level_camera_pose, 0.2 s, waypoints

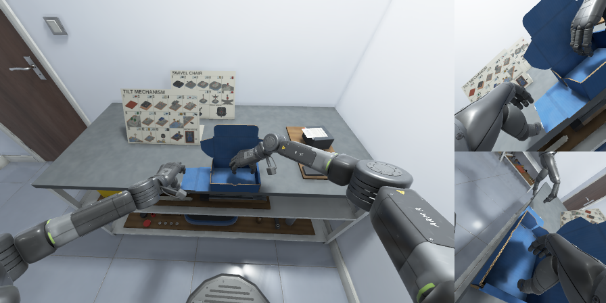R 74 616 473, 2 99 16, -100 1 6, 64, tips 15 8 124, 21 86 125, 4 86 125, -13 86 122, -27 89 109. L -198 593 420, 7 94 34, -18 34 -92, 43, tips 15 -18 124, 21 -76 125, 4 -76 126, -12 -76 122, -27 -78 109. Base. Head 4 45. Camera 1440, 0 72 70, 100 0 0
R519654368502599516400501506064t500500500i500500500m500500500r500500500l500500500 L450648355507594534482534408043t500500500i500500500m500500500r500500500l500500500 B500500500 E500500

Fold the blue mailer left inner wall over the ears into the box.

R517662368502599517400501506064i500501500 L451648355506594534482534408043m499500500
